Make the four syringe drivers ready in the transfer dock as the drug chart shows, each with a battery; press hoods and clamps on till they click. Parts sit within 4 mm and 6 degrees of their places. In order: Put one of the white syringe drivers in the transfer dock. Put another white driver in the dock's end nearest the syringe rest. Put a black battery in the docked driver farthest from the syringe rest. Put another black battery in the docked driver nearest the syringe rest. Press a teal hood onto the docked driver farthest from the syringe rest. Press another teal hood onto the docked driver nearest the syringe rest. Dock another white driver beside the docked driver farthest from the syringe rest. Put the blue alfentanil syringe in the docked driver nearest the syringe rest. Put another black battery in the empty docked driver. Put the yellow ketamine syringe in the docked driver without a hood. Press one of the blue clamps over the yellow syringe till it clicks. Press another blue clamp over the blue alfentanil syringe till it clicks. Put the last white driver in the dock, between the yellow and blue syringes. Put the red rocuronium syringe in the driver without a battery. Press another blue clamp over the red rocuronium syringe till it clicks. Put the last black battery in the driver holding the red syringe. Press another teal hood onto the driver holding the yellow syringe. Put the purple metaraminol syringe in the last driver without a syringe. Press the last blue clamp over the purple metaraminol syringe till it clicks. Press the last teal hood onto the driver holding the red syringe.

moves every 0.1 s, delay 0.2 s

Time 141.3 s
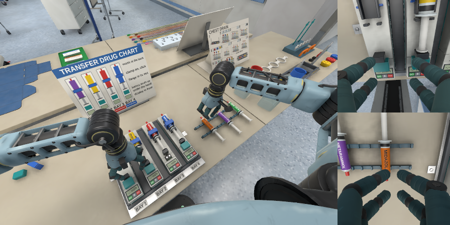C552 R540624346500600500417500444009t519487631i519513631m481513631r481487631e600560299 L461621284508599485588500547053t519535631i519465631m481465631r481534631e385569265

R542511517 L452503501499505499500
R552513521500501500500 L440504502499509499500
R558516523 L433505502498512499500
R557519523 L429505503498515499500
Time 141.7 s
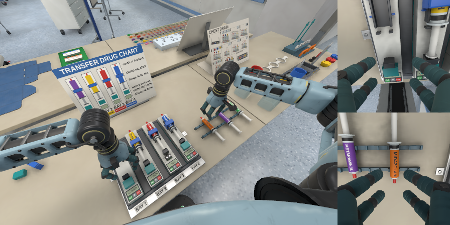C552 R549626350500600499417500444032t519476631i519524631m481524631r481476631e602560296 L450622284508598484590500544053t519535631i519465631m481465631r481534631e378567255

R550523520501501500500 L427505503497517500500
R536524514 L426505503497517500500
R522523508 L426505502497517500500
R510517503 L426505502497517500500
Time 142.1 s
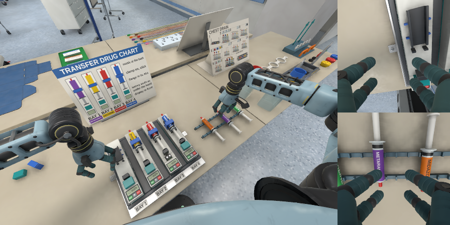C552 R565633357499600499416499445033t519475631i519524631m481525631r481475631e604561294 L429624285507598481596499530053t519535631i519465631m481465631r481534631e371563241

L426505502497518500500
L426505503497518500500
L426505503497518501500
L427505503497517501500
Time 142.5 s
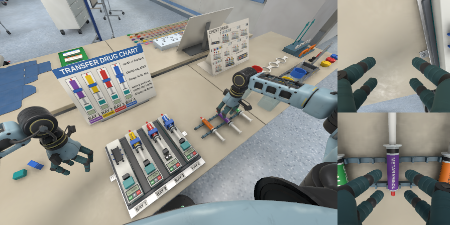C552 R569638359500600500416499445033t519475631i519525631m481525631r481475631e604562294 L407625286504597476599499512053t519535631i519465631m481465631r481534631e369560232

L427505503498517501500
L427505503498517501500
L427505503498518501500
L427505503497518502500
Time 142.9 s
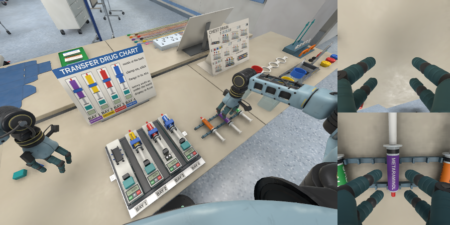C552 R569638359500600500416500445033t519475631i519525631m481525631r481475631e604562294 L384627287499596473600499494053t519535631i519465631m481465631r481534631e368559228

L428506503497517502500e501500508
L434509503498514502500e501500513
L442513503499511502500e502502513
L459518502
